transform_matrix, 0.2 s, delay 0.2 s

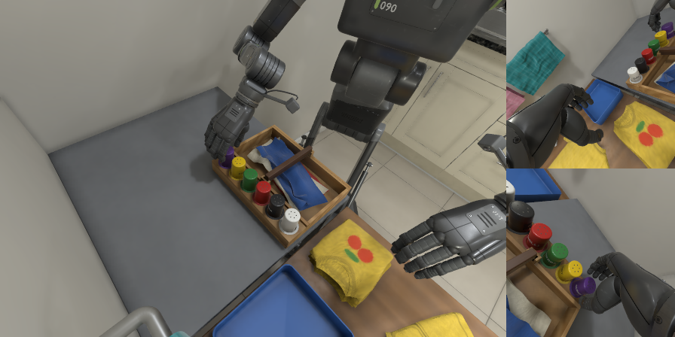R 411 -255 97, -2 -14 -99, 99 -17 0, 48, tips 15 15 124, 21 78 125, 4 78 126, -13 79 121, -27 81 109. L 510 179 193, 12 -12 -98, -69 70 -17, 55, tips 15 -12 124, 21 -82 125, 4 -82 125, -13 -83 122, -27 -85 109. Base. Camera 810 -18 608, -58 -24 -78, -47 88 8
right matrix: 0.165 0.986 -0.022 0.411 0.977 -0.166 -0.136 -0.255 -0.138 0.001 -0.990 0.097; gripper: 0.048; thumb: 0.015 0.015 0.124; index: 0.021 0.078 0.125; middle: 0.004 0.078 0.126; ring: -0.013 0.079 0.121; little: -0.027 0.081 0.109
left matrix: -0.712 -0.692 0.121 0.510 -0.703 0.701 -0.123 0.179 0.000 -0.173 -0.985 0.193; gripper: 0.055; thumb: 0.015 -0.012 0.124; index: 0.021 -0.082 0.125; middle: 0.004 -0.082 0.125; ring: -0.013 -0.083 0.122; little: -0.027 -0.085 0.109
base: 0.000 0.000 0.000

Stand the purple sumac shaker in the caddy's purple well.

right matrix: 0.158 0.987 -0.014 0.414 0.977 -0.158 -0.140 -0.254 -0.141 0.009 -0.990 0.126; gripper: 0.053; thumb: 0.015 0.012 0.124; index: 0.021 0.080 0.125; middle: 0.004 0.081 0.126; ring: -0.013 0.081 0.121; little: -0.028 0.084 0.109
left matrix: -0.712 -0.692 0.121 0.510 -0.703 0.701 -0.124 0.179 0.001 -0.173 -0.985 0.193; gripper: 0.056; index: 0.021 -0.081 0.125; ring: -0.013 -0.082 0.122
